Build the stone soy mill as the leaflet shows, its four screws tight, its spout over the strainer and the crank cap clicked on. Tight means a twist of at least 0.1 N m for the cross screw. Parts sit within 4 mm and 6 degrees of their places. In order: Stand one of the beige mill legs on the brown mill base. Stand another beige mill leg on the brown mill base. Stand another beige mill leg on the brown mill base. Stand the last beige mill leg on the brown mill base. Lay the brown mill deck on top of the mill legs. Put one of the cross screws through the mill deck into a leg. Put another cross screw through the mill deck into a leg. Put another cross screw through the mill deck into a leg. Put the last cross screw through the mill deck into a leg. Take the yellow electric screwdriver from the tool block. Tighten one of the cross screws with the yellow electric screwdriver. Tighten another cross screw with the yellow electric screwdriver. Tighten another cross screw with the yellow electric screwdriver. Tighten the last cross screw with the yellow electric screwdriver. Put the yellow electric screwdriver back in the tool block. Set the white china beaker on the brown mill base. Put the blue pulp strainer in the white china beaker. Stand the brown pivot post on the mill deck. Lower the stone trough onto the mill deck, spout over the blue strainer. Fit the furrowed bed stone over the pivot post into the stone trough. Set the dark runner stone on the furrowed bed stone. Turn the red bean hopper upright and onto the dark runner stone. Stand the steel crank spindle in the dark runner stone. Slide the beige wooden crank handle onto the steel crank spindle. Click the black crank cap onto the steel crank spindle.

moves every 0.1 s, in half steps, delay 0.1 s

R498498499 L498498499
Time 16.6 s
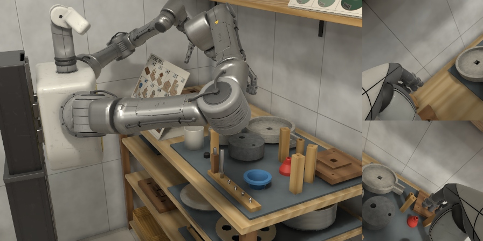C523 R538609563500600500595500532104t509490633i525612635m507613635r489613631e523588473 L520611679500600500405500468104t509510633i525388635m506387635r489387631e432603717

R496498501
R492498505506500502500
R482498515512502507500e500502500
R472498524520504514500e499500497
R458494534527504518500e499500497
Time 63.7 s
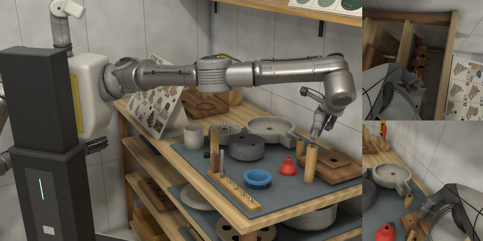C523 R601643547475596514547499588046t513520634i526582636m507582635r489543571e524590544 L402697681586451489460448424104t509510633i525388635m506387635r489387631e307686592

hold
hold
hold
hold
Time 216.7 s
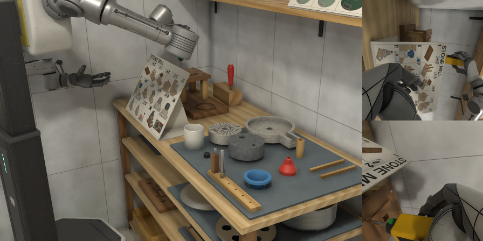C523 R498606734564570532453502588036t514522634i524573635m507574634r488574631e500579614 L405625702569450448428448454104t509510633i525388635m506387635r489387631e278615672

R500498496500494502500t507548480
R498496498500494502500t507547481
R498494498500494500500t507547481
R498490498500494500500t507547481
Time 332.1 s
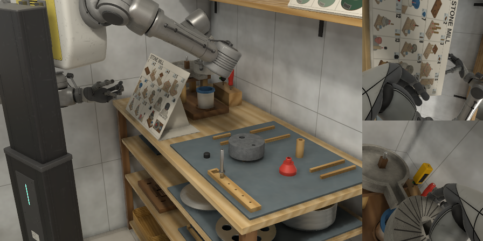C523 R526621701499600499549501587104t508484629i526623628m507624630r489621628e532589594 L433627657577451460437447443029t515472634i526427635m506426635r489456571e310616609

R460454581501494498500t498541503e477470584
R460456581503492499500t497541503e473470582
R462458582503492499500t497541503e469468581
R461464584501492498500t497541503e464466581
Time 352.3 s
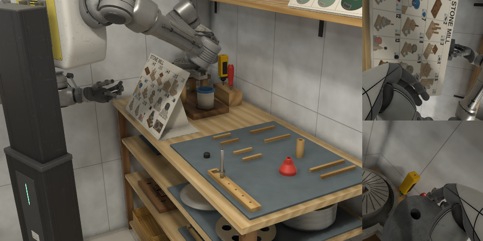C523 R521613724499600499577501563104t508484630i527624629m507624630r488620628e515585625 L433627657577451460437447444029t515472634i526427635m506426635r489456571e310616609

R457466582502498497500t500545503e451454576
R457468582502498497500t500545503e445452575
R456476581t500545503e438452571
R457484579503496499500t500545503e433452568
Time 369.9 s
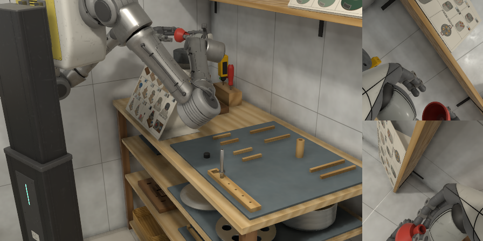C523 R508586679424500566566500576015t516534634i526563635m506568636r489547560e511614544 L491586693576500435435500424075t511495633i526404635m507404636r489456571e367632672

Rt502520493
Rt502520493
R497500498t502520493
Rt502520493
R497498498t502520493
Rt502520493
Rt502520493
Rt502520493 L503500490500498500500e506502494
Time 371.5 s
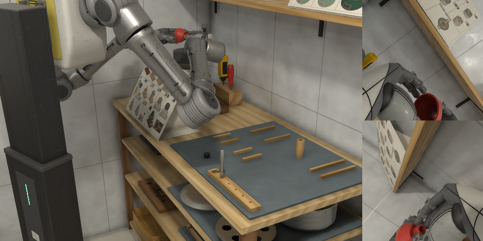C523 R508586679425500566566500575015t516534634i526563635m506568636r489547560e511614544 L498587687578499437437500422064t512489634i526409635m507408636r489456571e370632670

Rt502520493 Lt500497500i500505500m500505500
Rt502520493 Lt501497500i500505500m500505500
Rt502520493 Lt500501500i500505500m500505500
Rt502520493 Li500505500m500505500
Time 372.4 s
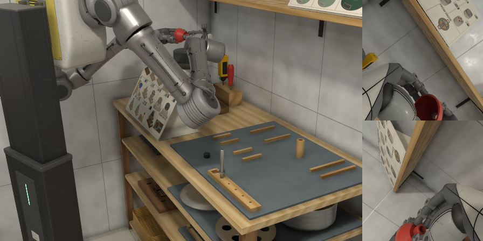C523 R508586679424500565565500576015t516534634i526563635m506568636r489547560e511614544 L498587687578499437437500422054t512488634i526416635m506419636r489456571e370632670

Rt502520493 Lt501484498i499509499m500507497
Rt502520493 Lt501486498r500500497
Rt502520493 Lt501485498i500509499m500509498r500500497
Rt502520493 Lt501485498r500500497
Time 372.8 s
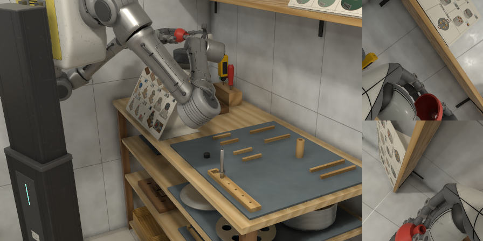C523 R508586679424500566566500576015t516534634i526563635m506568636r489547560e511614544 L498587687578499437437500422051t513486634i526418635m506420635r489456568e370632670

Rt502520493 Lt500485498r500500497
Rt502520493 L496498500500500500500t500485498r500499497
Rt501518494i498492497m500491496r500499501 Lt500485498r500499497
R498498499t500507498i499500499m501498498r500498504 Lt500485498r500499497
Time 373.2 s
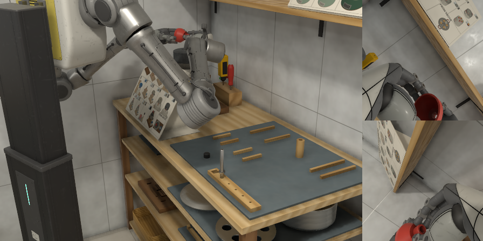C523 R508586679424500566566500576015t516534634i526563635m506568636r489547560e511614544 L498587687578499438438499422050t513485634i526418636m507420635r489456564e370632670

R499498497t499495500i499510500m501506499r500496508 Lt500485498
Rt498491501i500513501m501509500r500498507 Lt500485498r500499498
Rt498489501i500513501r500499506 L497498498t500486498
Ri500506500r500500504 Lt500485498r500498499
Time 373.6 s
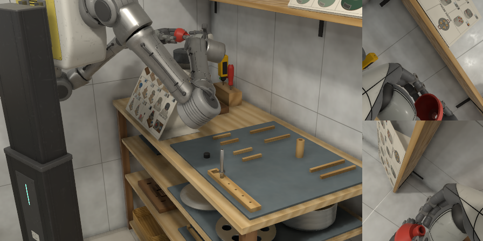C523 R508586678425500566566500575032t515527634i526575636m507576635r489544568e511614543 L498587687578499438438500422050t513486634i526419636m507421635r489454561e370632670

Rt500498500 Lt500485498m500507498
Lt501484498
R509498489 Lt501484498
R528498472 Lt501484498
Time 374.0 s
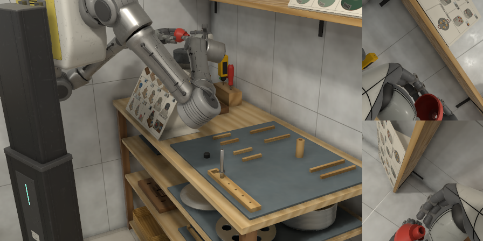C523 R508586678424500566566500576036t514525634i525577635m507577635r489543571e511614543 L498587687578499437437500422050t513486634i526419636m507421635r489453560e370632670

R552498454495502497500 L494500510503500502500t501484498
R573500443484506491500 L486502529506498506500t501484498
R578500437474510485500 L488502549512498511500t501484499i498508499
R573498434469512482500 L502504561521498519500t501484499
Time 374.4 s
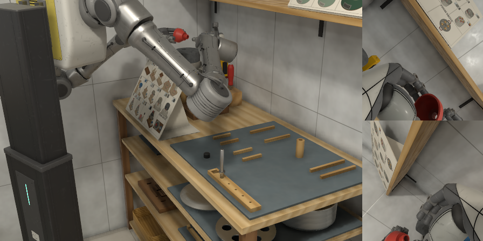C523 R523587667428511568569504572036t514525634i525577635m507577635r489543571e520600530 L496588692578505438438500421050t513486634i526419636m507421635r489453560e369630676

R565498431469512482500 L514504568525500524500t501484498
R562498429469514482500 L520502569526500527500t501484498
R558498425467514481500 L521500568528500528500t501484498
R554498418467514481500e506426441 L522498566528502528500t501485498
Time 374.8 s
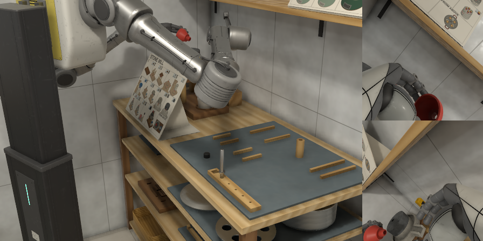C523 R536588654436533570576509565036t514525634i525577635m507577635r489543571e523589519 L500590705576527441438503422050t513486634i526419636m507421635r489453560e371623691

R551498416467514481500 L520494565528502528500t500485498
R548498417466514483500 L519494567528502528500t500485498
R548498417466514483500 L516494567528502528500t500484498m500507499
R547500414468514484500 L515494566528504528500t500484498i499508498
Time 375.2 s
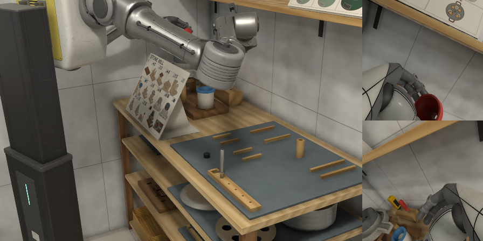C523 R548589636449556565583514554036t514525634i525577635m507577635r489543571e523572507 L505590719566553447435506424050t513486634i526419636m507421635r489453560e376610708

R544500412466514483500 L514494564527504529500t500484498
R541500413466516483500 L512494563527504529500t500484498
R540502412466516483500 L509494563528506528500t500484498
R539502414466516483500 L507496560526506527500t500484498
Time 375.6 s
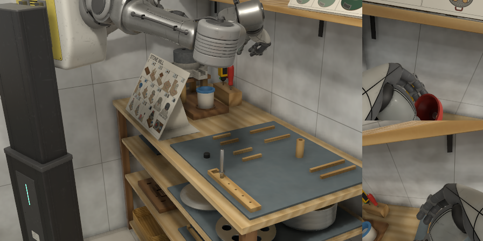C523 R559590618464576555590514540036t514525634i525577635m507577635r489543571e520556497 L508591733551575458431506428050t513486634i526419635m507421636r489453560e383594721

R536502414466514483500 L505496559526506527500t500484498e533424535
R535502416466514483500 L503498555526508527500t500484498e534428529
R532504417465516484500 L498500555528508528500t500484498
R531504419465516484500 L497504549526508527500t500484498
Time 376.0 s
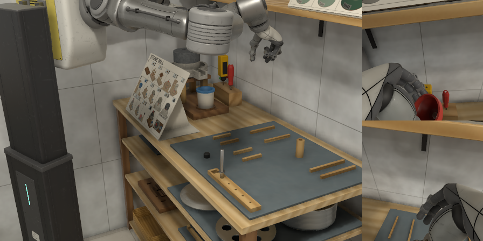C523 R568592599479590538596511528036t514525634i525577635m507577635r489543571e516548492 L509592746533590471426505433050t513486634i526419635m507421636r489453560e389579728

R530504420465516484500 L493506547526510527500t500484498
R529506422465516484500 L488510544526510527500t500484498
R527508426465516484500 L484516539527510525500t500484498
R526508427467516485500 L481524533525510524500t500484498
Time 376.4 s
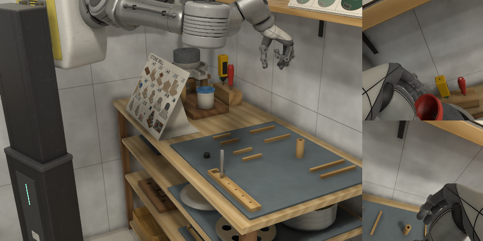C523 R575594582492598517599506514036t514525634i525577635m507577635r489543571e513544489 L507594757513598487420502439050t513486634i526419635m507421636r489453560e394569731

R524508435472512488500 L481532524521510519500t500484498
R522506446481508493500e501484498 L484536512514506512500t500484498
R515504462490504497500e499488497 L488530505506504506500t500484498
R506500482497502498500e503492499 L493514500t500484498
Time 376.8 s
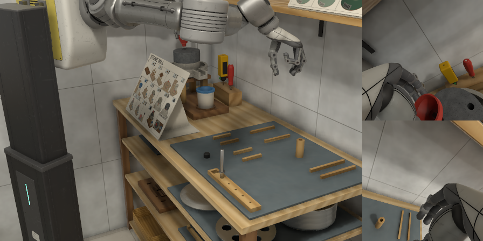C523 R581596569499600500600501506036t514525634i525577635m507577635r489543571e512541488 L503602761500600499417499445050t513486634i526419635m507421636r489453560e396568731

Re505494503 Lt500484498
Lt500484498
Lt500484498
Lt500484498
Lt500484498
L497500501502500501500t500484498
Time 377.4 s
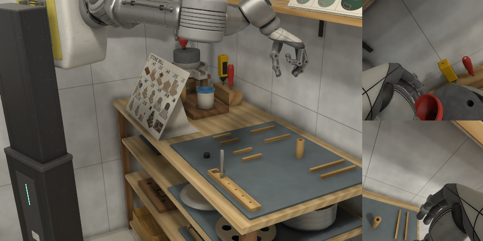C523 R582596568500600500600500506036t514525634i525577635m507577635r489543571e512541488 L503603761500600499417499445050t513486634i526419635m507421636r489453560e396568731

L498502503503500502500t500484498
L498502503504500500500t500484498
L499502502504500500500t499484498
Lt499484498
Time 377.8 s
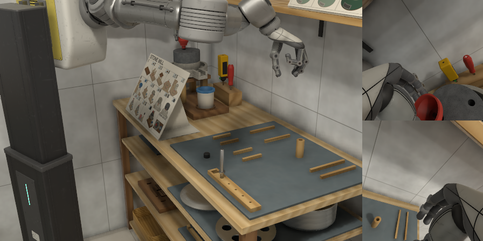C523 R582596568500600500600500506036t514525634i525577635m507577635r489543571e512541488 L503603762499600501417500445050t513486634i526419635m507421636r489453560e396568731

Lt499484498
Lt499484498
Lt499484498
L496500500t499484498
L496504500t499484498
L496506500t499484498
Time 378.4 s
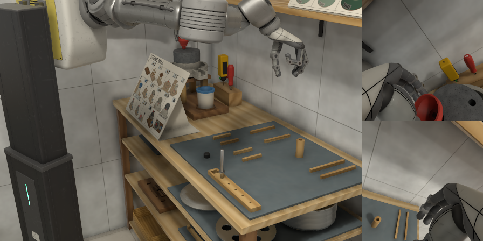C523 R582596568500600500600500506036t514525634i525577635m507577635r489543571e512541488 L503604762498600502417500445050t513486634i526419635m507421636r489453560e396568731

L497508498t499484498
L497508498t499484498
L496510500t499484498
L496510500t499484498
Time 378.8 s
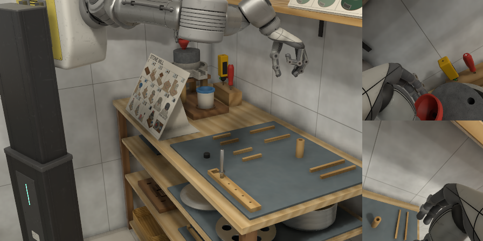C523 R582596568500600500600500506036t514525634i525577635m507577635r489543571e512541488 L503606762498600502417500445050t513486634i526419635m507421636r489453560e396569730

L496510500t499484498
L496508500t499484498
L497508501t499484498
L498508499t499484498
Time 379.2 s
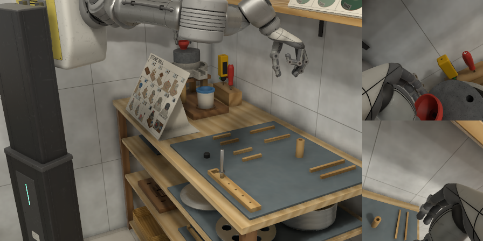C523 R582596568500600500600500506036t514525634i525577635m507577635r489543571e512541488 L503608762498600502417500445050t513486634i526419635m507421636r489453560e396571730

Lt499484498m500506498
Lt499484498
L496504500t499484498
Lt499484498
R497496498t500503500i500499500m500498500 Lt499488499i499506499m500505499
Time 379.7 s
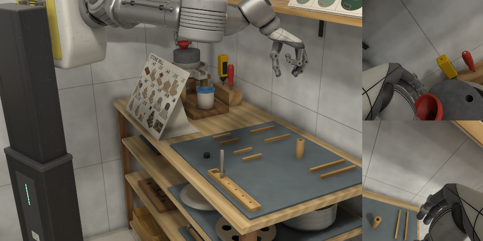C523 R582596568500600500600500506036t514525634i525577635m507577635r489543571e512541488 L503609762499600502416500445050t513486634i526419635m507421635r489453560e396571730

R494488490501492503500i500500501m500499500 Lt500496500i500502500m500502500
R491480479501484505500t501508499i500497500m499496499r500500499 L496502500t500501500i500499500m500499500
R488474470503476506500t500501500i500499500m500498500r500500501 L496500500
R483474465503470506500i500497500 Lt500501500i500499500m500499500
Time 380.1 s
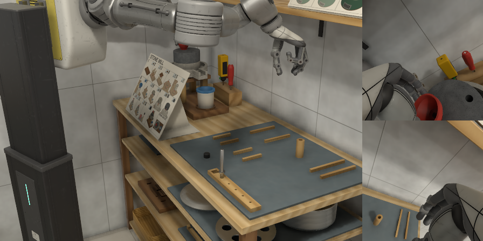C523 R581593565497600501599503513029t515530634i525575636m507574635r489543571e509542486 L503609762499600502416500445053t512488634i526418635m506420636r489453560e396571730

R476480465503464506500r500500501 Li500499500m500499500
R470488469504462505500i500499500 Lt500503500i500497500m500497500
R464500470505462503500 Lt499505500i500492500m500491500r500501503
R459510471506462501500 L497494501t499507500i500489500m500487500r500503507
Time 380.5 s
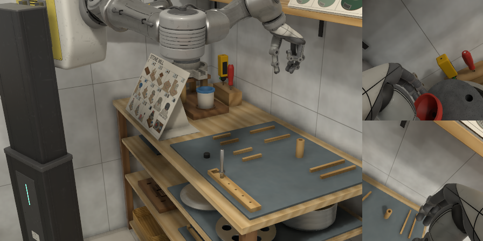C523 R576590558493600502592506539030t515528634i525574636m507574635r489543572e500547480 L503609762498600502417500445057t512489634i526416635m507417636r489453560e396571730

R454520476507462500500e451550481 L498478499t499506500i500490500m500488500r500503507
R450528478505462499500e452560486 L499462495498500499500t500502500m500493500r500502507
R448536482505462496500 L504458477491500495500
R446542482505462496500 L510464459484498491500t500498500r500500503
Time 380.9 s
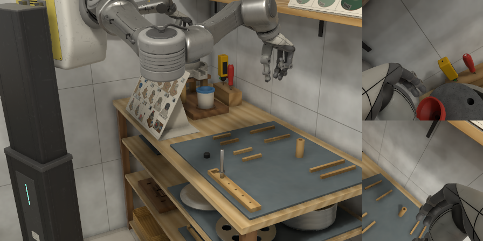C523 R567595554493600504578503563030t515528634i525574636m507574635r489543572e489557475 L504604761499600501417500445075t511495634i526405635m507404636r489456569e396569730

R442548485505462496500 L513470443478498487500
R441554486506462494500 L508472431471498483500r500500501
R437562489504464493500e445550498 L500476428467498481500
R435568492504464493500e445568507 L492480430467496481500
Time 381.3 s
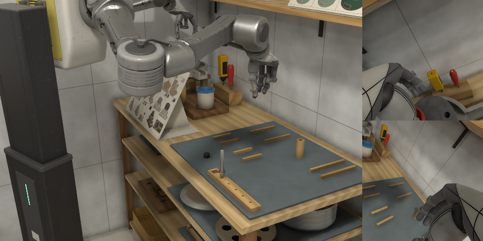C523 R555607551496600507558497582030t515528634i525574636m507574635r489543572e477563472 L507598748509598484417499444073t511494634i526405635m507404636r489456571e396571730

R434572494502462492500e447558508 L483486434465496480500e467534497
R433578496502462492500e451538504 L477490436465496480500
R434586499501462491500 L471492439464496482500
R436590500502464489500 L467494441464496482500
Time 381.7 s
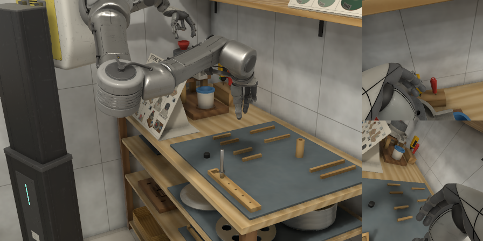C523 R540625550501600508530492595030t515528634i525574636m507574635r489543572e462576473 L503595731525588459419496441073t511494634i526405635m507404636r489456571e386581728

R442588501501468491500 L461498443465494484500
R450580503500474493500 L456502444465494484500
R466566503499482495500 L451506446463494483500
R478548501500490496500 L447510448463494483500
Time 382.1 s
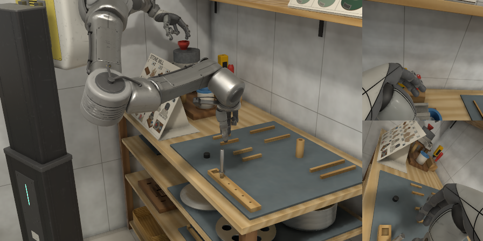C523 R531643550506599509511491599030t515528634i525574636m507574635r489543572e455582475 L496594719537571441421491439073t511494634i526405635m507404636r489456571e375592724

R488526500 L444512449465494484500
L441512450465494484500
L439516450464494486500
L436518451464494486500
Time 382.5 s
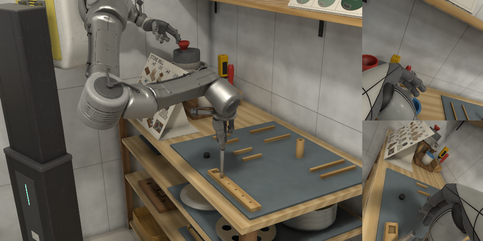C523 R530646550506599509509490599030t515528634i525574636m507574635r489543572e454583476 L486596709547553429423485438073t511494634i526405635m507404636r489456571e364602717

L433522452464492486500
L432524454464492486500
L430526453464492486500
L430528453464492486500
